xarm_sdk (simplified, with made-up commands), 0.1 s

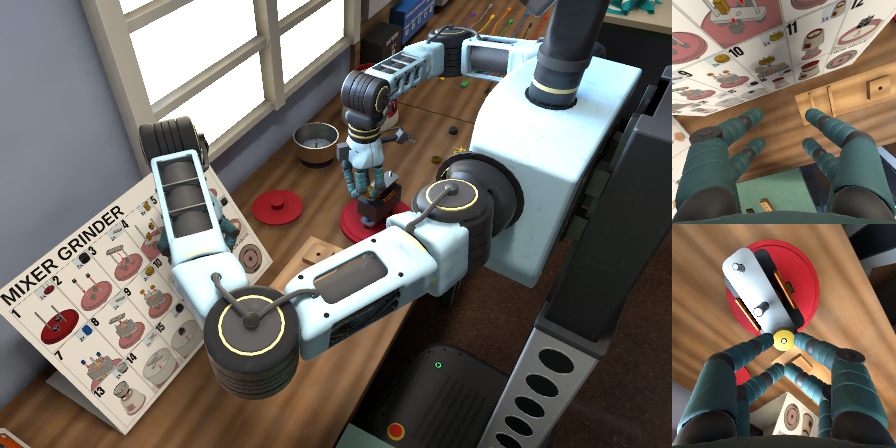R 349 6 135, -1 0 -100, -83 55 1, 18, tips 18 -17 131, 19 17 131, -19 7 128, -19 -7 127. L 426 358 200, -1 0 -100, -23 -97 0, 43, tips 19 30 131, 19 -30 131, -19 -29 131, -19 30 131. Base. Camera -68 674 815, 42 -57 -70, -81 -58 0
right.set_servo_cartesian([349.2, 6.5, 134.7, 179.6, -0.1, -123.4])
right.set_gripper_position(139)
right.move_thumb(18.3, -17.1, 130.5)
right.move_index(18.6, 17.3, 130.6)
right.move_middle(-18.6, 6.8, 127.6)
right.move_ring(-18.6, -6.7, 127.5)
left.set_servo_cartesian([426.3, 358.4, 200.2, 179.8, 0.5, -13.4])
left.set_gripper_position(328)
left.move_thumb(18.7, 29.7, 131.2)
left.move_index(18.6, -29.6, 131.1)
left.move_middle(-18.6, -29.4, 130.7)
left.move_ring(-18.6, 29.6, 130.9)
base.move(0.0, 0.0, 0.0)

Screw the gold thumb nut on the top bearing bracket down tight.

right.set_servo_cartesian([356.2, -1.2, 134.3, 179.9, -0.1, -155.4])
right.set_gripper_position(28)
right.move_thumb(18.3, -11.7, 128.5)
right.move_index(18.6, 7.8, 127.6)
left.set_servo_cartesian([426.2, 358.3, 200.3, 179.8, 0.5, -13.4])
left.set_gripper_position(329)
left.move_thumb(18.7, 29.9, 131.2)
left.move_index(18.6, -29.9, 131.1)
left.move_middle(-18.6, -28.9, 130.7)
left.move_ring(-18.6, 29.8, 130.9)
base.move(-0.1, -0.1, 0.0)
